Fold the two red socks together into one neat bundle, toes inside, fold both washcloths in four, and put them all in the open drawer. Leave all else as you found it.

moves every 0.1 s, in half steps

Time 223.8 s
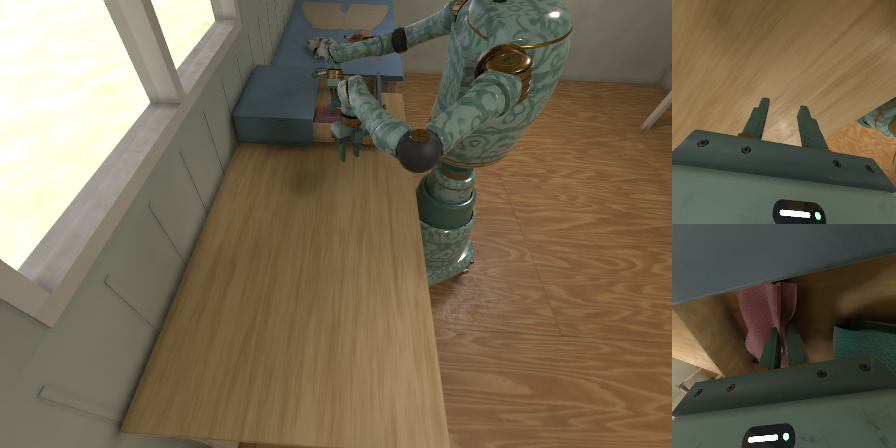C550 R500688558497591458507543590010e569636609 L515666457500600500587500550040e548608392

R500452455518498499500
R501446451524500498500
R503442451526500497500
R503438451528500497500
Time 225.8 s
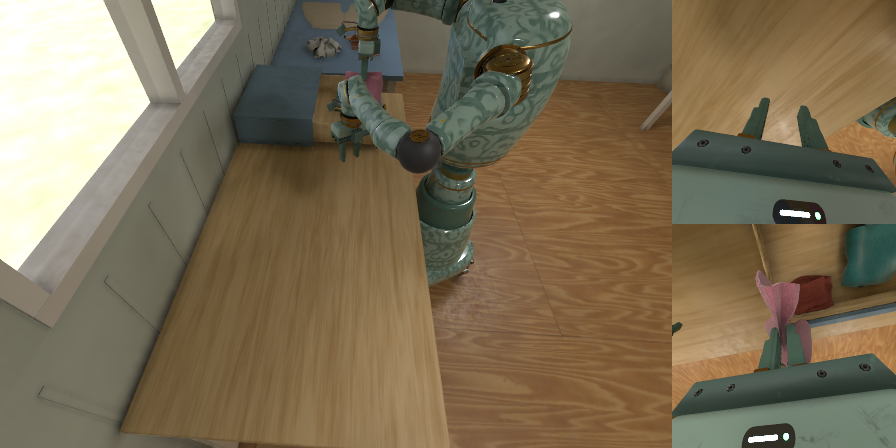C550 R526635527500600499507501600009e545593595 L515666457500600500587500550040e548608392

hold
R500500500502500500500
hold
B500503500
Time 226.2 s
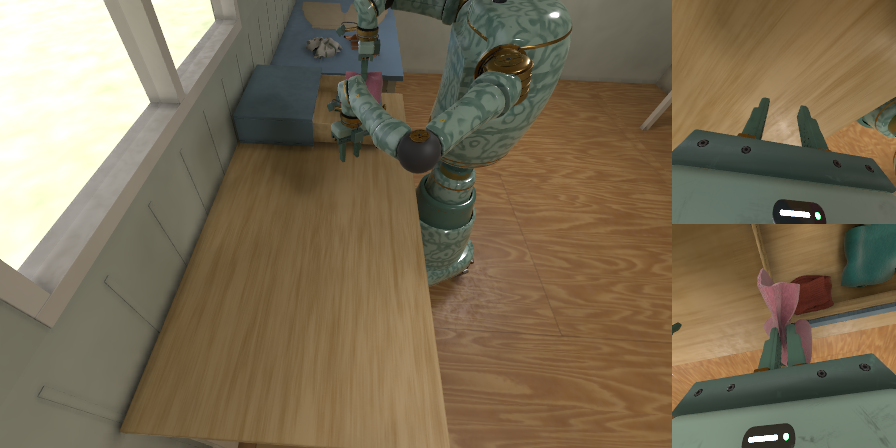C550 R526635527500600500507500600009e545592595 L515666457500600500587500550040e548608392

B500509500
B500517501
B500526501
B500533501
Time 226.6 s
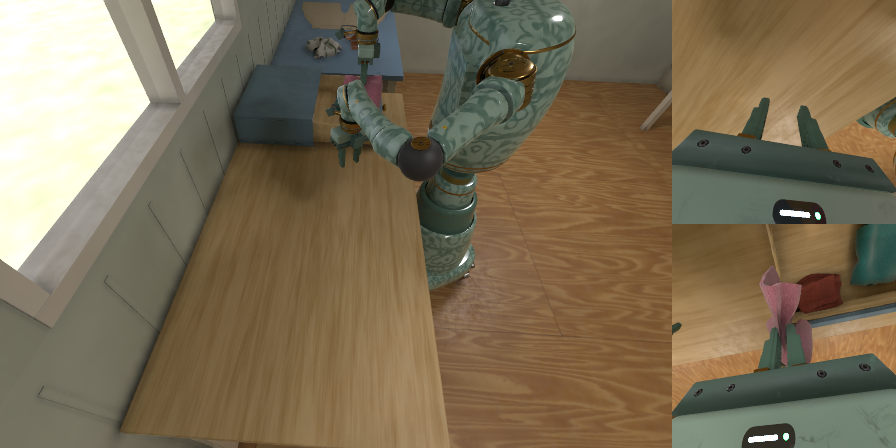C550 R525635518500600500507500600009e545592588 L514666448500600500587500550040e548608385

B500540501
B500545501
B500550501
B499553502
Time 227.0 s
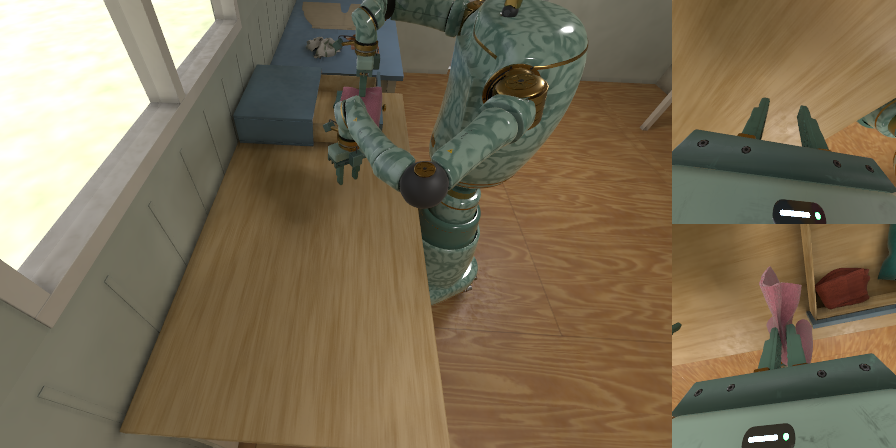C550 R523635498500600500506500600009e543592569 L513666428500600500587500550040e546608366

B499555502
B500556502
B500556502
B500554502
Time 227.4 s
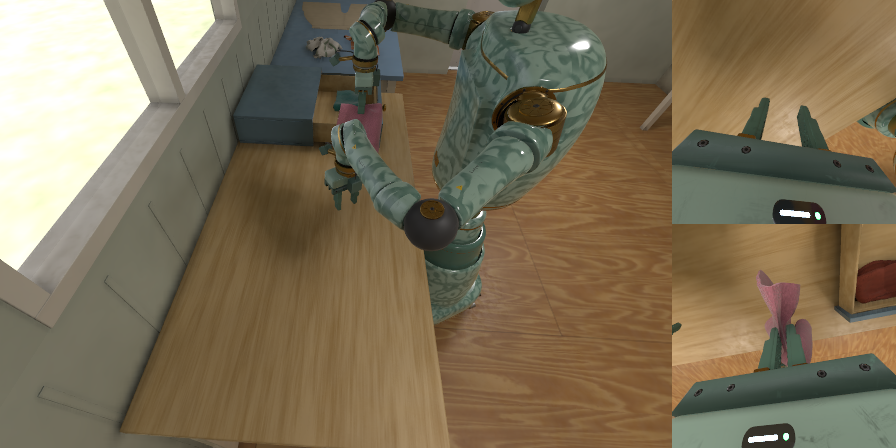C550 R521635473500600500506500600009e540592544 L511666403500600500586500551040e545608341

B500551501
B500547501
B500542501
B500535501
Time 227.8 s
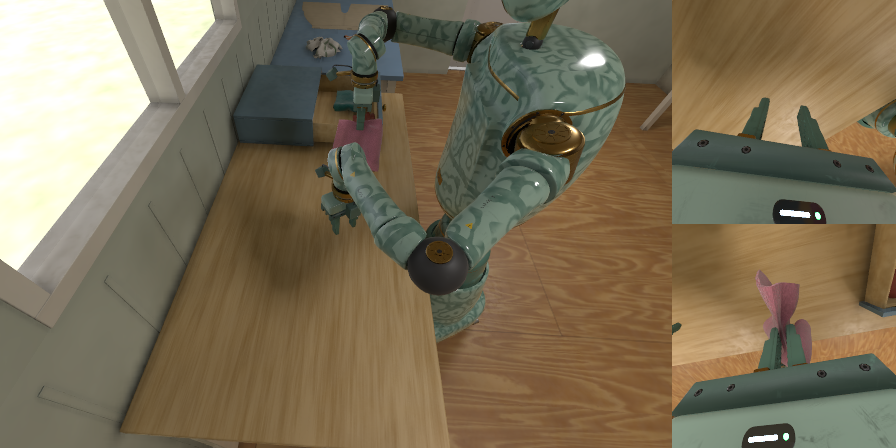C550 R520635453500600500506500600009e538592523 L510666382500600500586500551040e544608320

B500528501
B500520501
B500512501
hold
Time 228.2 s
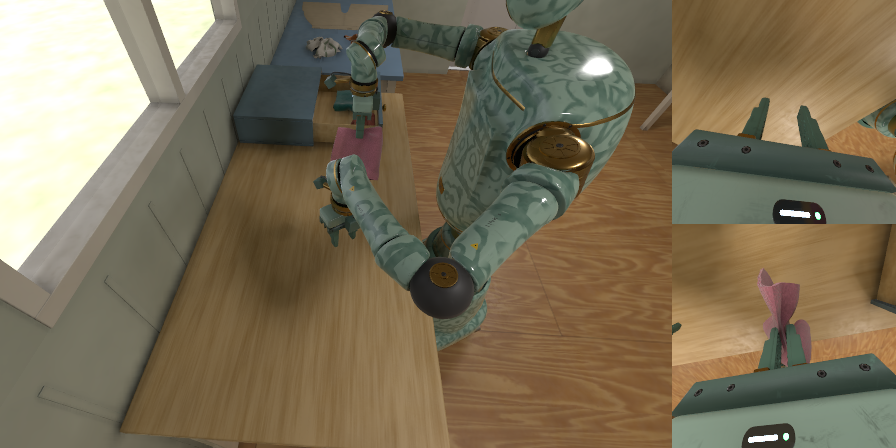C550 R519635445500600500505500600009e537592514 L509666375500600500586500551040e544608311

hold
hold
hold
hold
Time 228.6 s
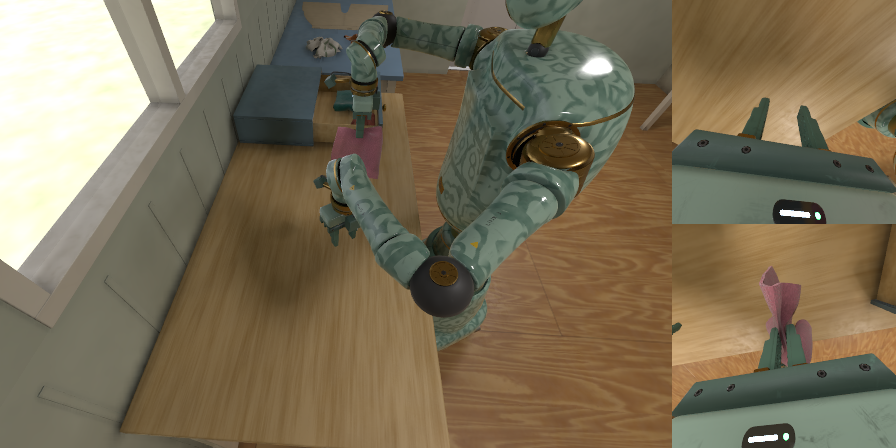C550 R519635445500600500505500600009e537592514 L509666375500600500586500551040e544608311

hold
hold
hold
hold
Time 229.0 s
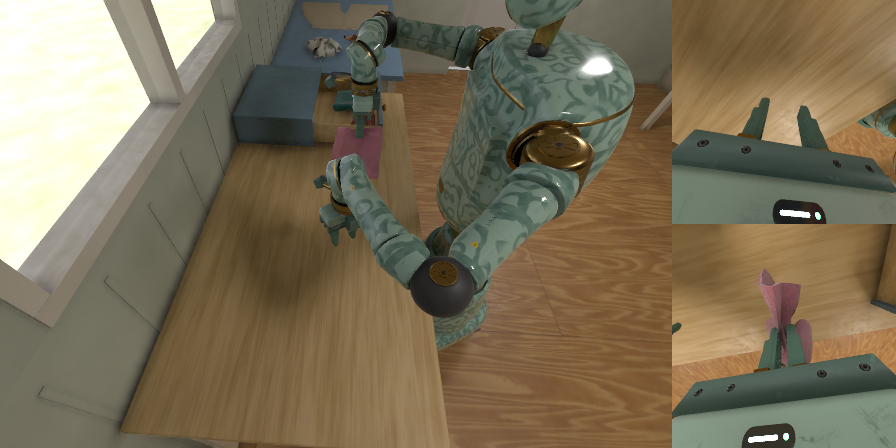C550 R519635445500600500505500600009e537592514 L509666375500600500586500551040e544608311

hold
hold
hold
hold
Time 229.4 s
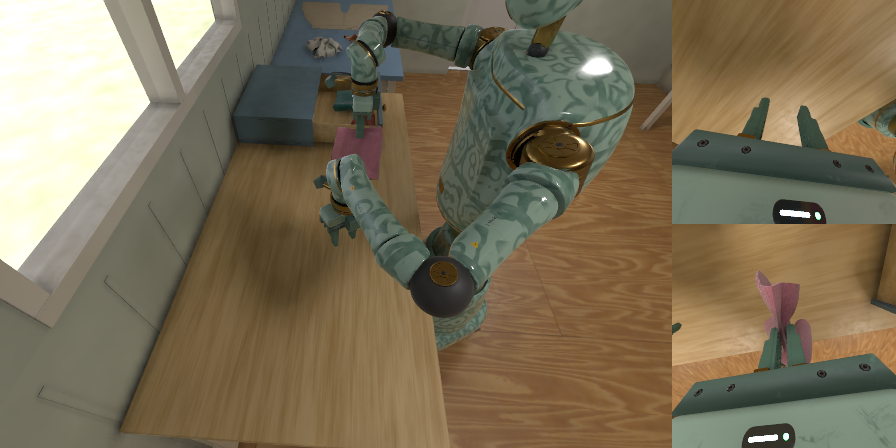C550 R519635445500600500505500600009e537592514 L509666375500600500586500551040e544608311

hold
R500514502 L500502510500500500514
R500532502 L496506525502498500500
R501556504500502500500 L494512544502496498500
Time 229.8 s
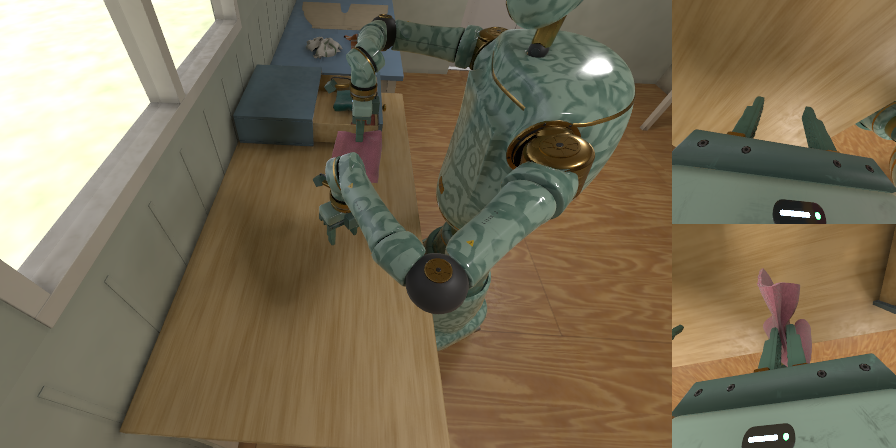C550 R519640446500600500505500600009e537595514 L509667379500600501585499552054e542609312

R501576504 L490518559502496498500
R503588506500502500500e511574504 L490520569502496498500
R503590508 L489520573503494495500
R502582512500502502500 L489522577503494495500
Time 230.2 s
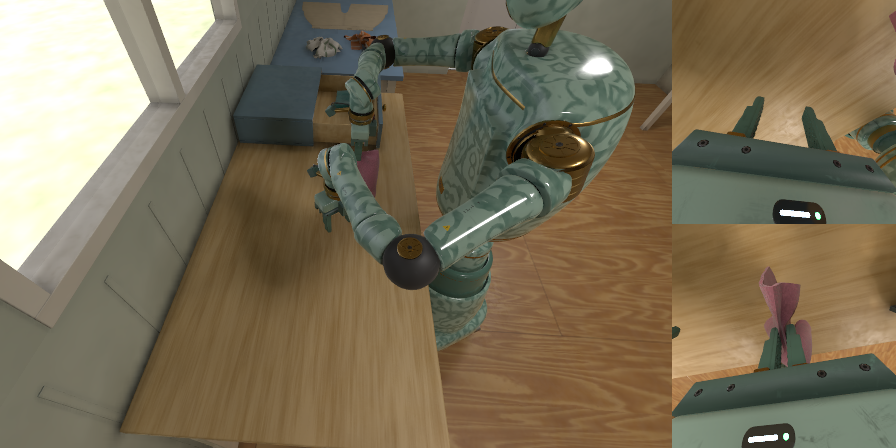C550 R519659447500600500507500600009e540609515 L506671394504600502583496555054e535612324

R503572518498502502500 L490522579504494497500
R502562522492502501500 L488522579504494497500
R502556522486500500500 L486522582504494497500
R502552524478500502500 L486522584504494497500
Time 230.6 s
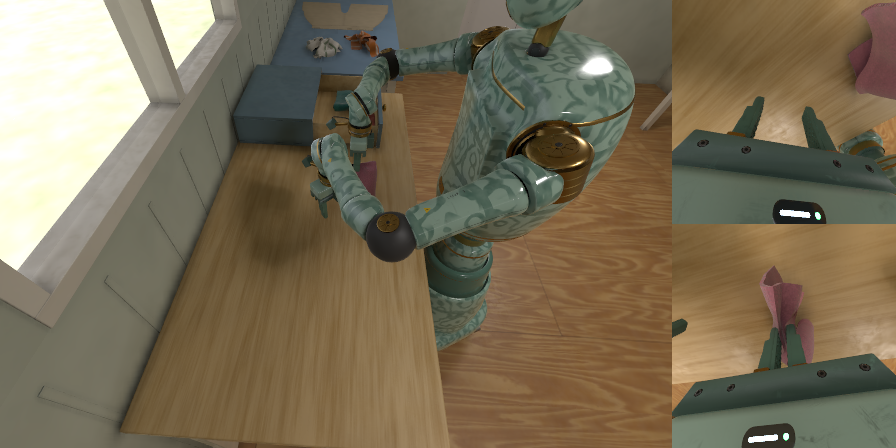C550 R519673452500600492507508599009e546621521 L503676411506600505580492559054e529616340

R503548526470500503500e572564552 L488522581504494497500
R505542530464500504500 L490522579504494497500
R506538533460502503500 L489522577504494497500
R505536538462502503500 L489520573504496497500
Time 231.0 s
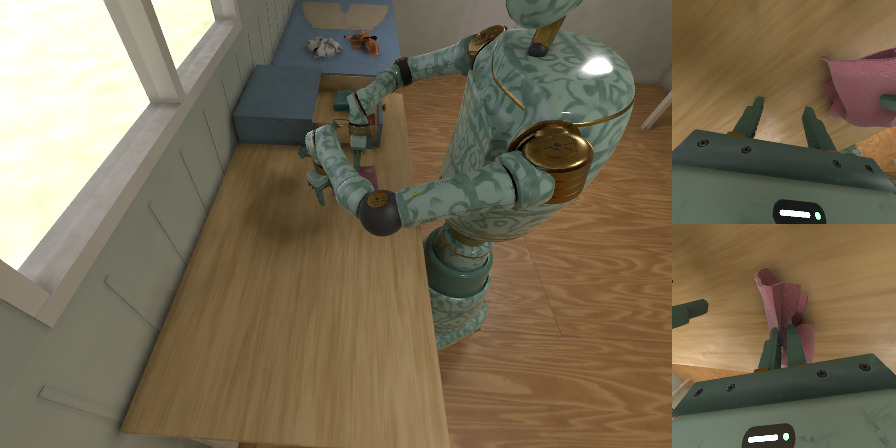C550 R520682459498594467508533594009e563632533 L500681428509599507578489562054e527619357

R503534538464500504500 L488518567504496499500
R502534536468500506500 L488518561504496499500
R504534534474500505500 L491516554502496498500
R503528526482500501500 L493512540
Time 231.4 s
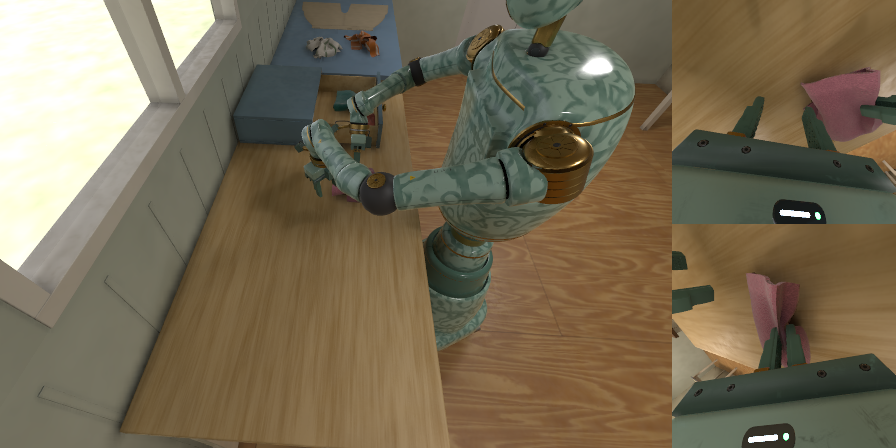C550 R521690467496585448506552585009e577636541 L498685441511599508576486564054e528621372

R501518516488500502500 L494506525502498500500
R501508506 L498502511
R500500502498502500500
hold
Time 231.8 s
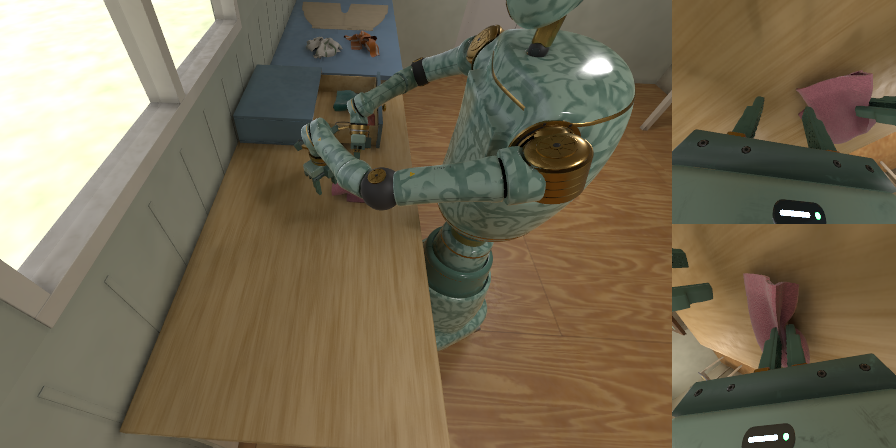C550 R521691468495583445506556583009e580636542 L497685443511599509575486564054e528621376

hold
R503502504498498500500 L501502504
R504504509 L504504511
R504508522496500499500 L512506520
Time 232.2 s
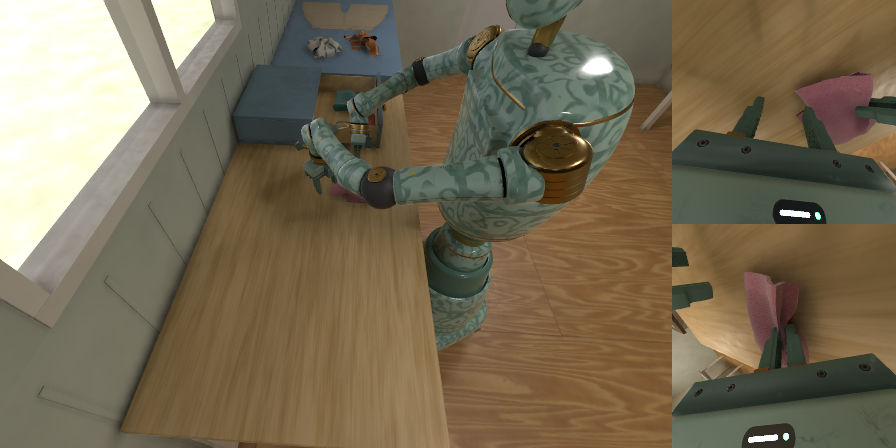C550 R521692470496583444506556582009e581636543 L498686445511599509575486564054e529622377

R503510530492500499500 L517508527500500502500
R503514530492498499500 L518508533
R503518528492500499500 L516510534
R502516520494500501500 L513508526
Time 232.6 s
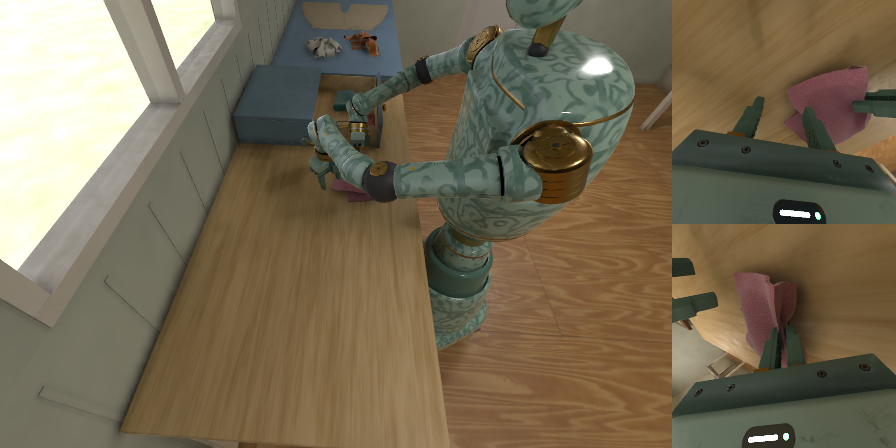C550 R521695476496580439506561579009e584636544 L501688451510599509575486564054e530623383

R502512512 L509504517
L505502507
L502500502
R500500500
hold
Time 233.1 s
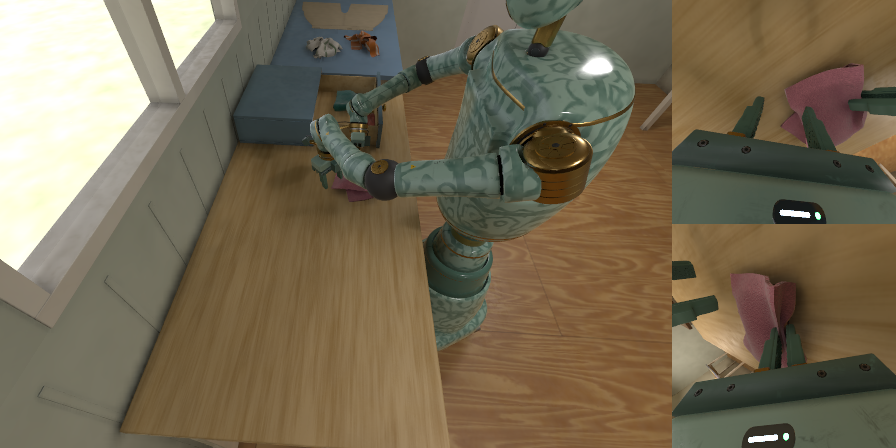C550 R522696477496579439506561579009e585636545 L502689453510599509575486564054e531623385

L500500502500500500484
L502504512498500500500
L504512522496500503500
L504528524496500503500
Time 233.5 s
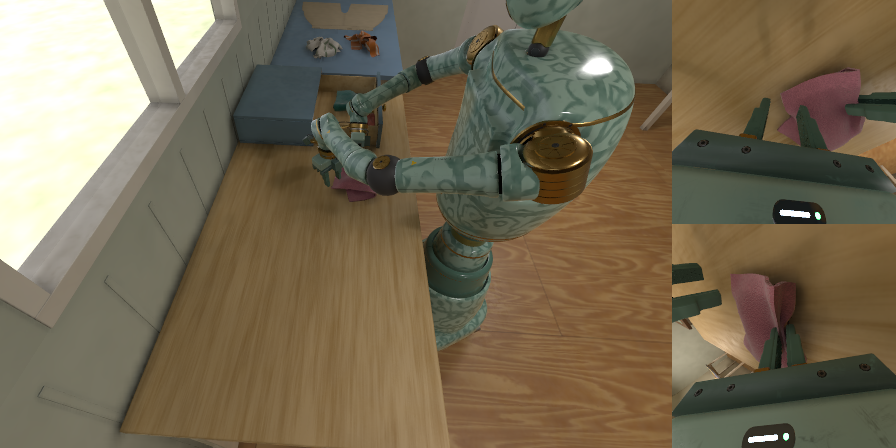C550 R522696477496579439506561579009e585636545 L503691456509599508575488565038e533623389

L506540523496500503500
L504542513
L501536506
L500526500500500502500
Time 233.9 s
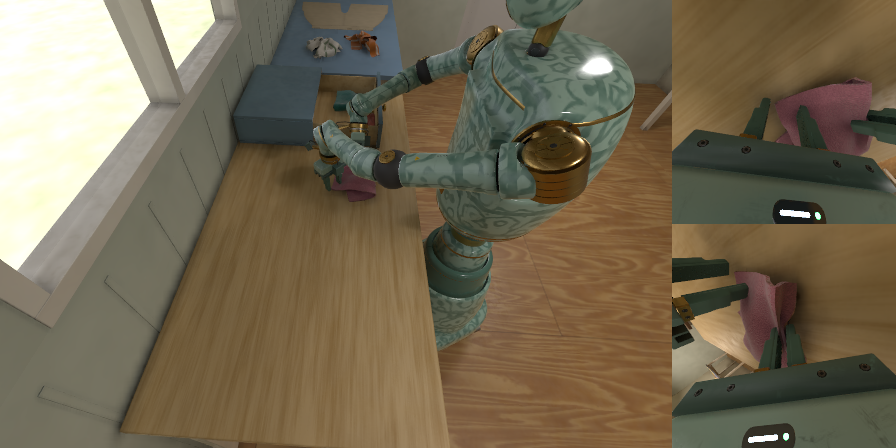C550 R522696477496579439506561579009e585636545 L503698459509599506575489565038e537626396

L500514500
L500510498
L500510500
L500508500
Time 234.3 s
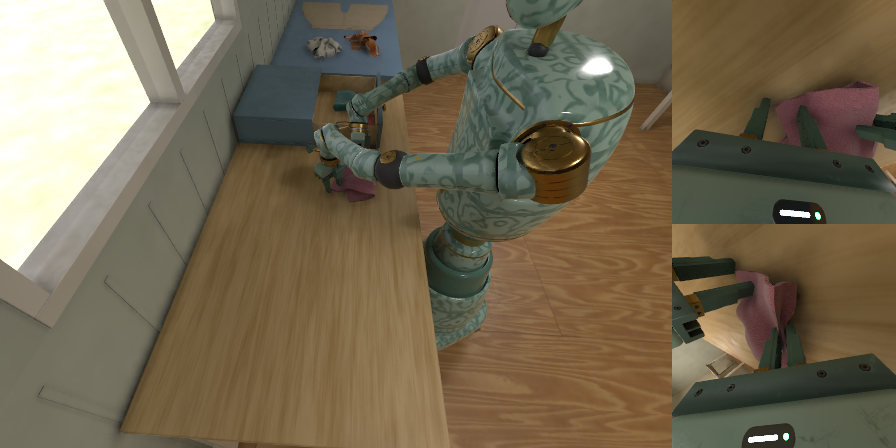C550 R522696477496579439506561579009e585636545 L503701459508599507575490565038e538627397

L502506500
L502504500
L502504500500500500493
L505504503
L507504505500500500487
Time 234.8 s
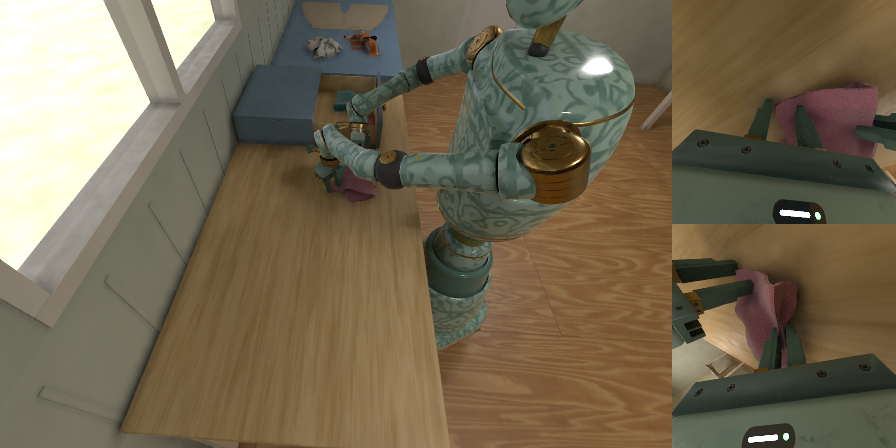C550 R522696477496579439506561579009e585636545 L503701459508599507575490565032e539627398

L509504506
L509504505500500500490
L509504505500500500490
L507504505498500500495
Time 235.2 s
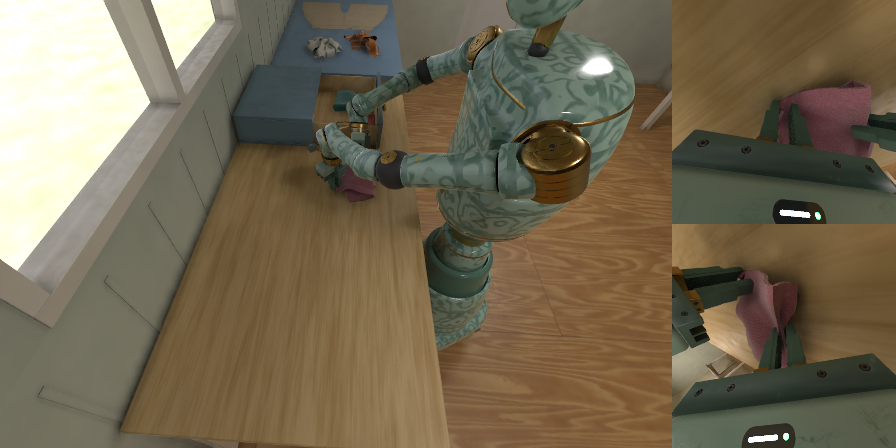C550 R522696477496579439506561579009e585636545 L505701460508599507575489565014e539627398

L509504505
L507504505500500500495
L507502505500500500495
L505502503
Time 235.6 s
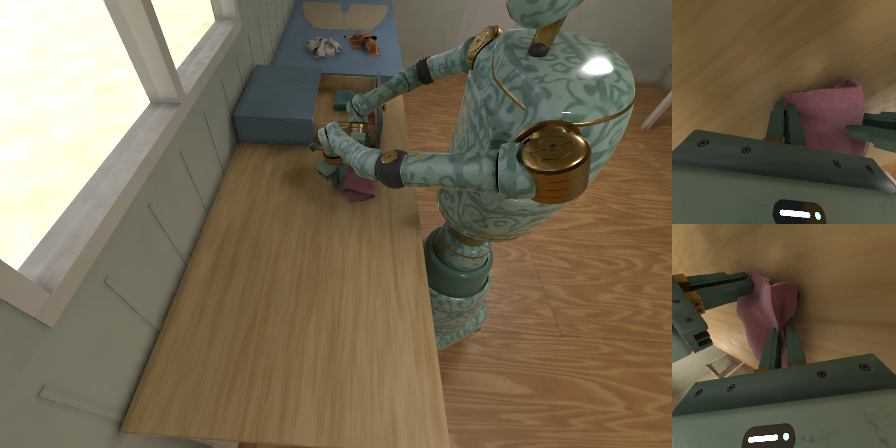C550 R522696477496579439506561579009e585636545 L506701461508599507575490565004e539627398

hold
hold
L502502500500500500490
hold
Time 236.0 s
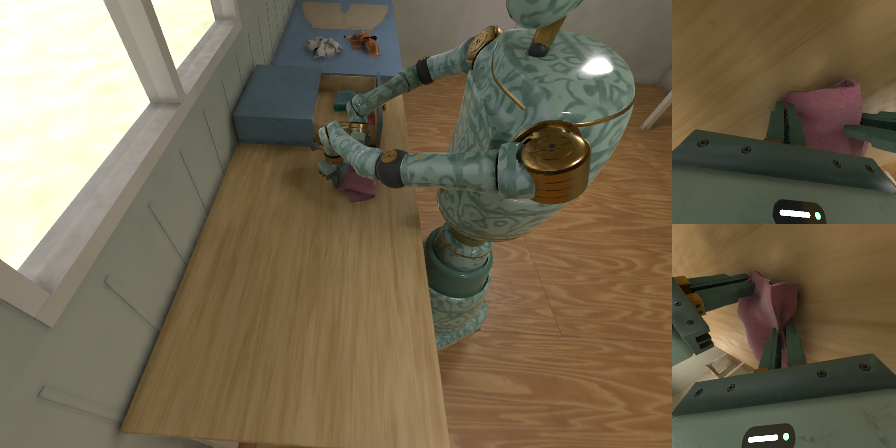C550 R522696477496579439506561579009e585636545 L506701462508599507575490565003e539627399

L502504500
R502498500 L502502500
R501488496502500500500 L501492496504500499500
R498476490504500499500 L501480492508500499500
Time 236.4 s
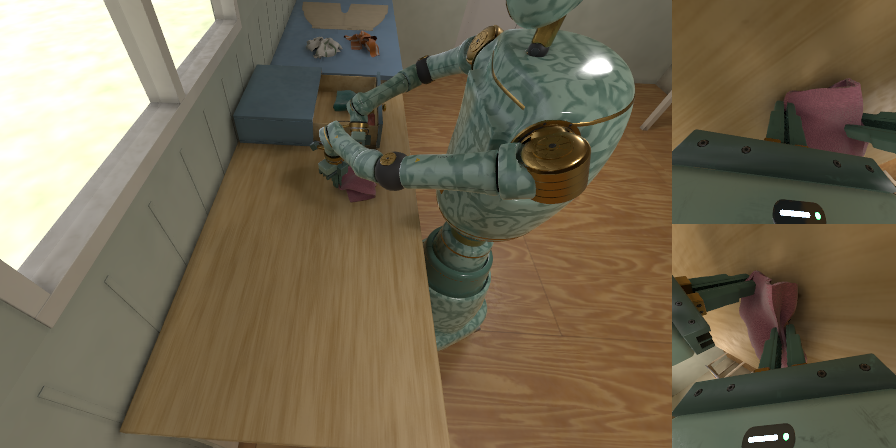C550 R522695477496580440506560579009e585636545 L507700461508599508575489565003e538627397

R497456484508500501500 L499460482512500498500
R498442478512500500500 L499444474516500497500
R498436468516500499500 L498436466522500496500
R497436460518500499500 L497436458524500498500
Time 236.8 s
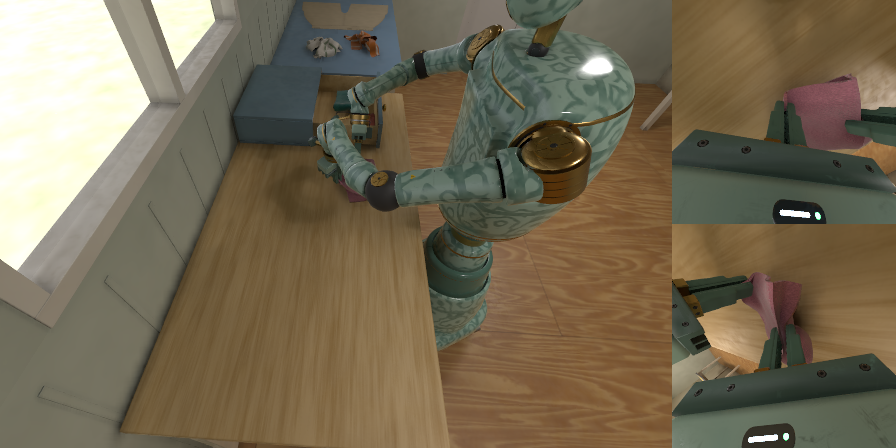C550 R521684472496584446506554584009e580632545 L506690456508598519575481563003e532627380

R496442452520500498500 L497442450526500497500
R496452446522500496500 L498452443526500495500
R495472440518500497500 L497470438522502496500
R493492436512500498500 L494490434516502497500
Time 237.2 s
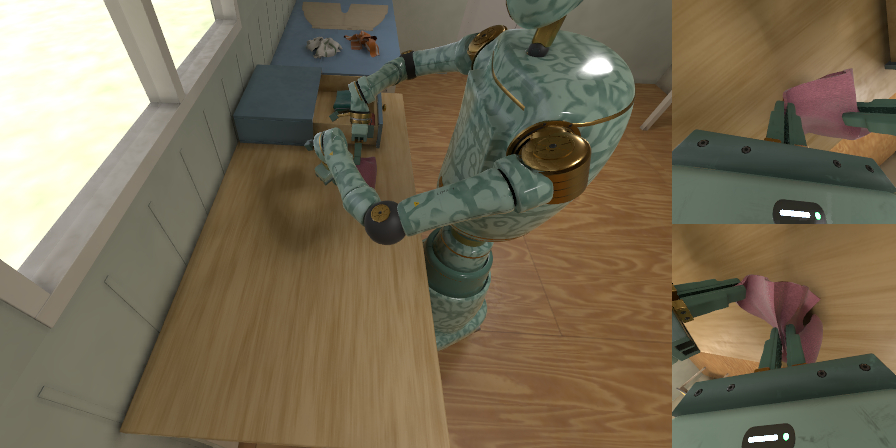C550 R520674459497592460507540591008e567629539 L506680442510592537575469558003e530628358

R495516436508500499500 L494514434510500498500
R495536436 L494532434
R495548436 L495544436
R495552438 L495548438
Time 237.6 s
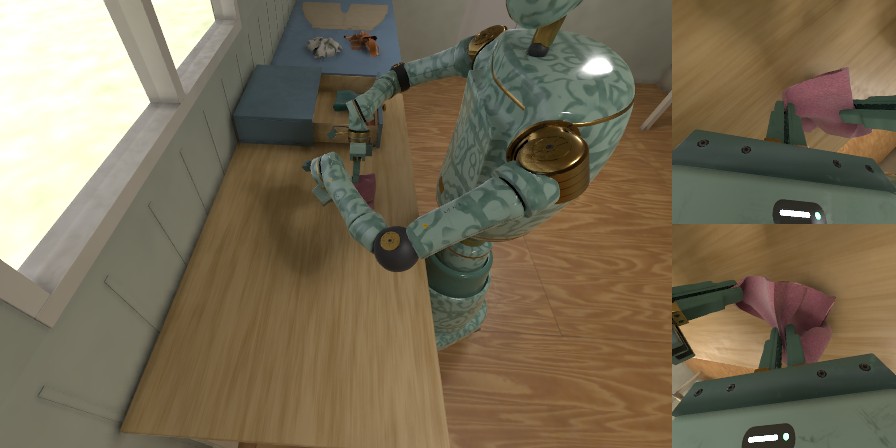C550 R519682445498593462507538592008e559635528 L505687429510591540575466557003e535632344

R495552438 L493546436
R495550436 L493542436
R497546436e491538441 L495536436
R495538438 L495530438
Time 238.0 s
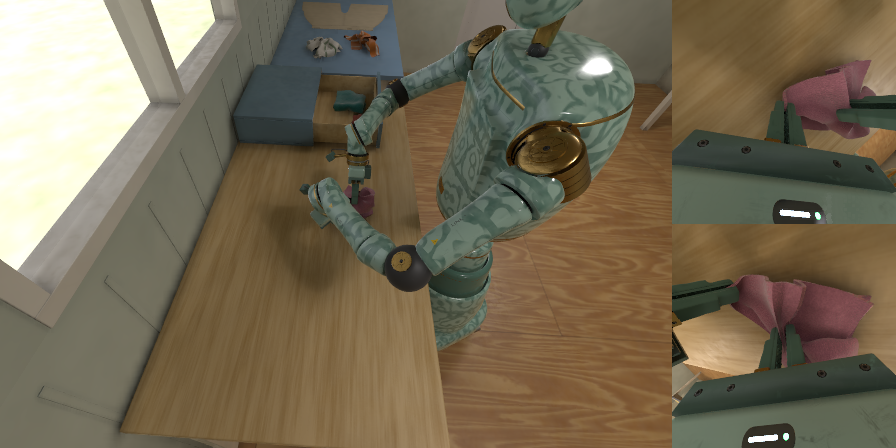C550 R518693431498593463507537592008e557643515 L503696415510591540575466557003e540635335

R496528452 L498520452
R499518470 L496512468
R500510486 L500506486
L499502496
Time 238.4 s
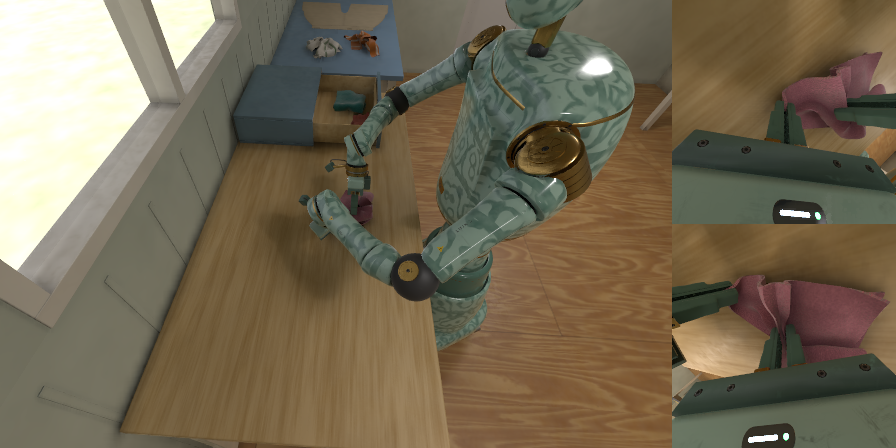C550 R518696425498593462507538592008e556646508 L503698409510591540575466557003e542636331

hold
hold
R500498502500500500522
R501494504500500500529
R501484508
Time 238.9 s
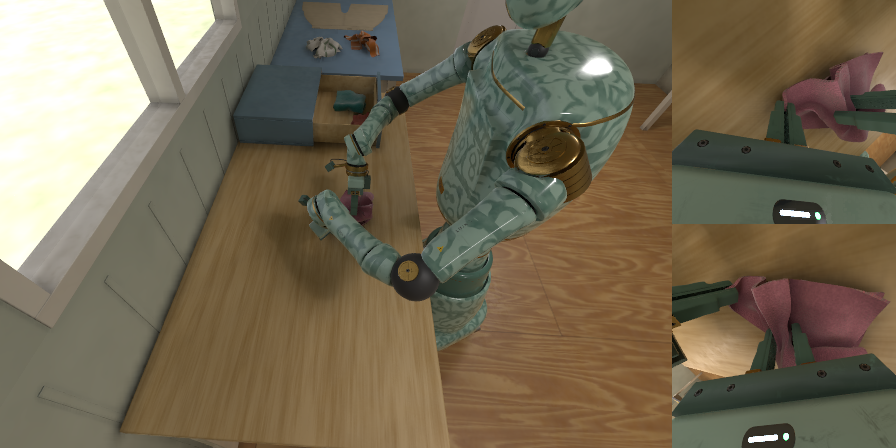C550 R518696425498593462507538592022e556645508 L503698409510591540575466557003e542636331

R500472512 L500498498
R500462520502496502500 L501498494496502501500
R499458529504490501517 L500498490494504503500
R493468540511480502500 L499498484491508506500
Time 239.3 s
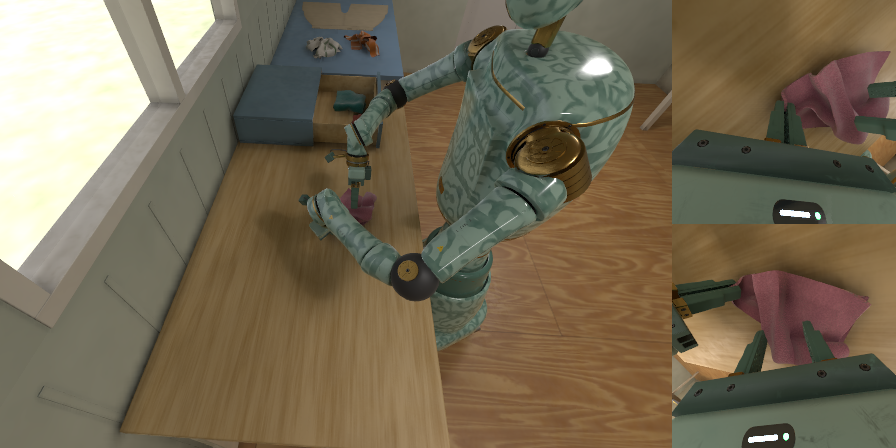C550 R518688430498593464504536593055e554641513 L503698408510592538576468557003e542635330

R486484547517468503500 L498496478489510508500
R482500556523458504500 L497494474488510510500
R478506559525452506500 L497494474486510511500
R478506559525452506500 L498494476485510509500
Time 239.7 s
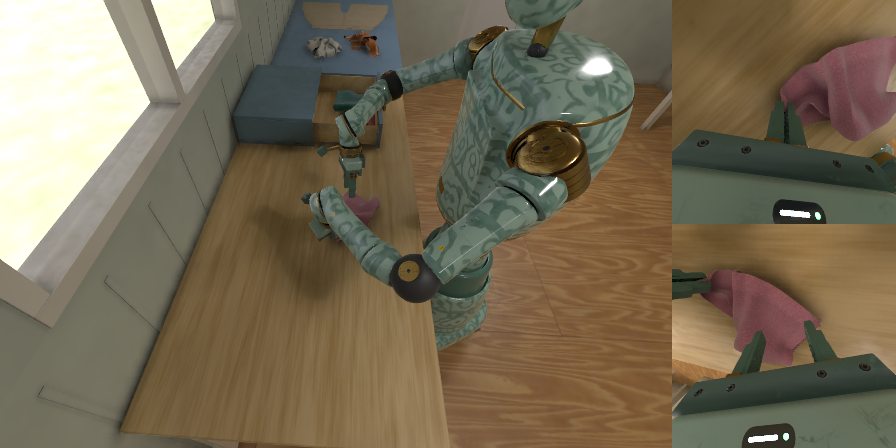C550 R514687440502597476480524595054e550635514 L502697403506595530581478554003e542633328

R479506554523454506500 L500496478485510509500
R483506542517466505500 L499496482489508508500
R488504526513478502500 L498496488493506505500
R494502513
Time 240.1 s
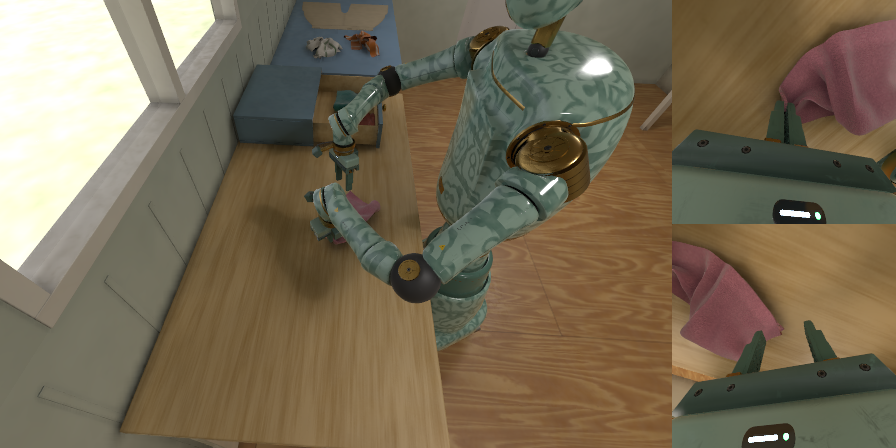C550 R510688451504600492451508586054e548631514 L502696399502598521586488550003e541631327

L502500498
R500500502500500500500
hold
hold
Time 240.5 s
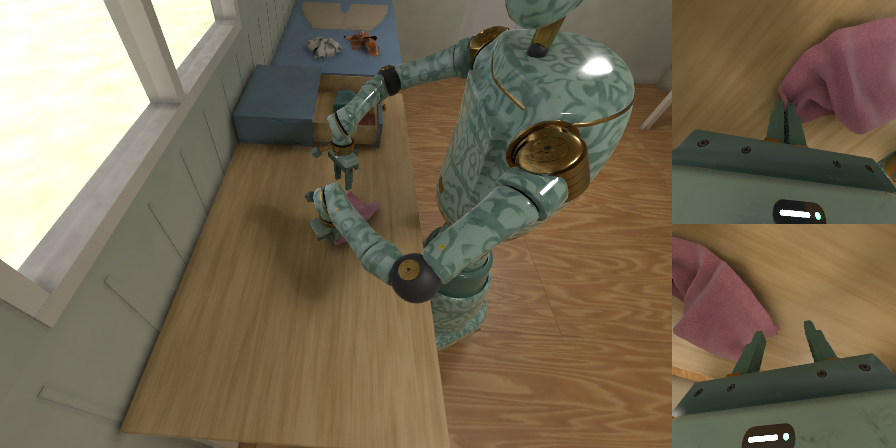C550 R509688451504600493449508586054e548631514 L502696398502598520586488550003e541631327

hold
R503504495502506502483 L500500500
R509508492502516502500
R512512490504524501500
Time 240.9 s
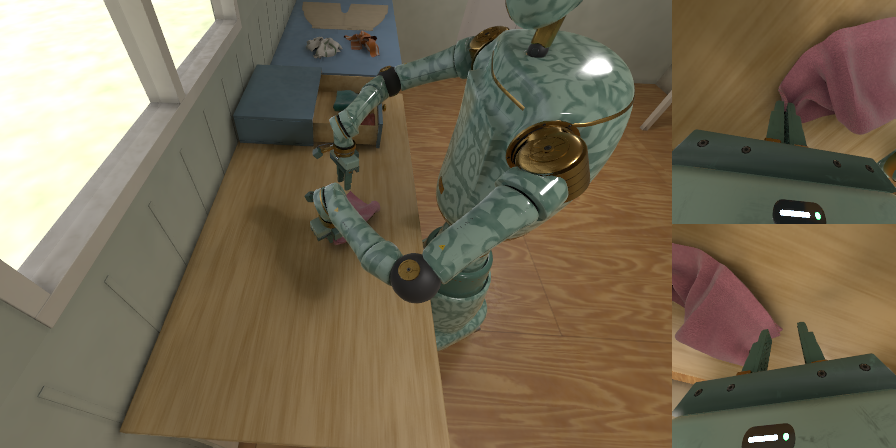C550 R510689450503600494456506590037e548632514 L502696398502598520586488550003e541631327

R516516489504530501500
R518518487504534501500
R518518489506534501500e504514489
R516518489506532501500
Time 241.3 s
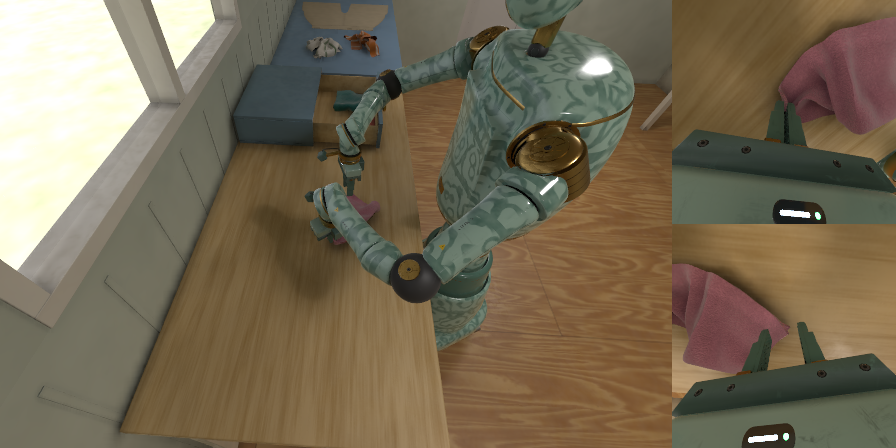C550 R514693448501600498480502598037e548634512 L502696398502598520586488550003e541631327

R516518487504530501500
R511522492502522502500
R506524497502512500500
R504522499
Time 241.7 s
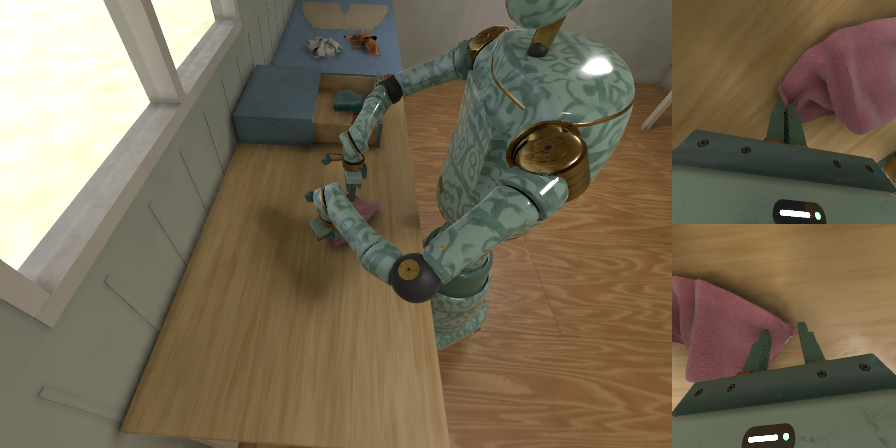C550 R516697446500600500493500600038e549636510 L502696398502598520586488550003e541631327

R502516498500502500491
R501508494
R501504492500500500489
R500502490
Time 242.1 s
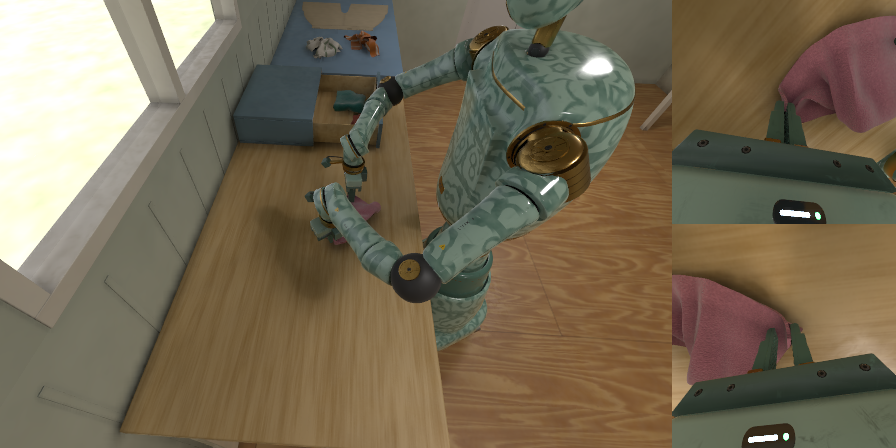C550 R516699445500600500494500600019e549637509 L502696398502598520586488550003e541631327

R500502490500498500490
R502502489
R503500491502500500495
R501500492
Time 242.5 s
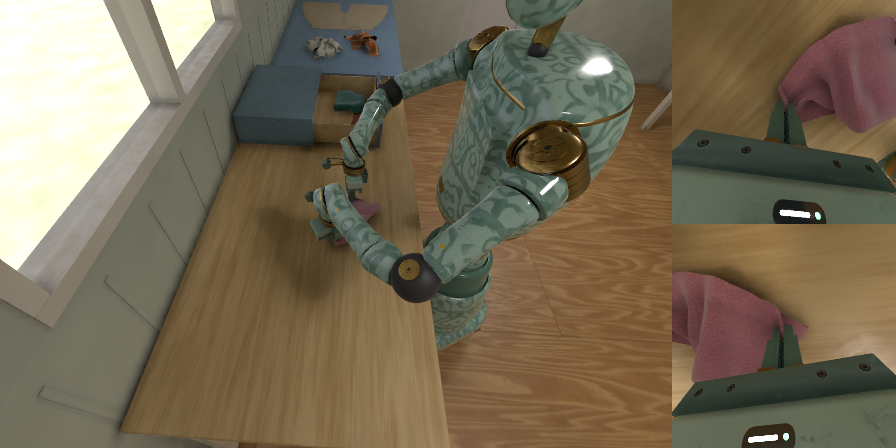C550 R516699443500600501494499600003e548637507 L502696398502598520586488550003e541631327

R501502492
hold
hold
R500500500500500500490
